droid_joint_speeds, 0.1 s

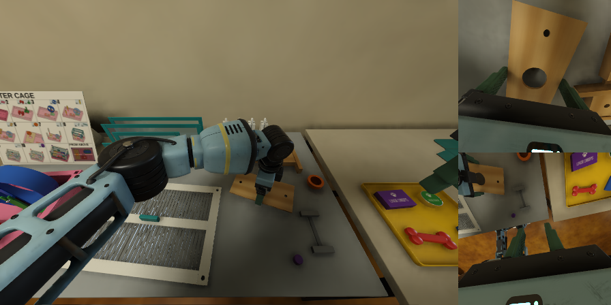R joints 150 74 -85 129 120 -110 61, 335 -329 1083, 1 0 -100, 0 -100 0, 40. L joints 111 -9 -93 66 82 -85 145, 498 -116 812, 0 0 -100, 94 -35 0, 103. Torso joints 373. Base. Head 0 45. Camera 208 0 1277, 71 0 -71, 0 -100 0

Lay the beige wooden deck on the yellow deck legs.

[0.02, -0.02, 0.01, 0.03, 0.03, 0.00, 0.05, 0.64, 0.01, 0.04, 0.00, 0.09, -0.01, 0.00, 0.05, 0.15, 0.000, -0.020, 0.035, 0.00, 0.00, 0.00]
